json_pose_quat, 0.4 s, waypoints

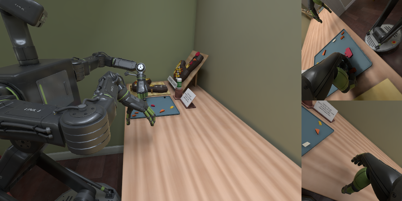R 400 70 87, -1 0 -100, 98 20 -1, 88, tips 15 -5 124, 21 98 125, 4 98 126, -12 99 122, -28 99 105. L 318 485 3, -4 13 -99, -18 97 14, 9, tips 17 -30 106, 18 -64 108, 7 -43 74, -10 -40 66, -21 -39 59. Base. Camera 538 -524 461, -13 90 -41, 99 13 -4
{"right": {"position": [0.400, 0.070, 0.087], "rotation": [0.002, -0.633, -0.774, 0.003], "gripper": 0.088, "thumb": [0.015, -0.005, 0.124], "index": [0.021, 0.098, 0.125], "middle": [0.004, 0.098, 0.126], "ring": [-0.012, 0.099, 0.122], "little": [-0.028, 0.099, 0.105]}, "left": {"position": [0.318, 0.485, 0.003], "rotation": [0.013, 0.094, -0.993, -0.069], "gripper": 0.009, "thumb": [0.017, -0.030, 0.106], "index": [0.018, -0.064, 0.108], "middle": [0.007, -0.043, 0.074], "ring": [-0.010, -0.040, 0.066], "little": [-0.021, -0.039, 0.059]}, "base": [0.000, 0.000, 0.000]}

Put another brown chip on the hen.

{"right": {"middle": [0.004, 0.099, 0.125], "little": [-0.028, 0.100, 0.105]}, "left": {"position": [0.317, 0.486, -0.001], "gripper": 0.001, "thumb": [0.017, -0.033, 0.106], "index": [0.018, -0.058, 0.108], "middle": [0.006, -0.043, 0.074]}}
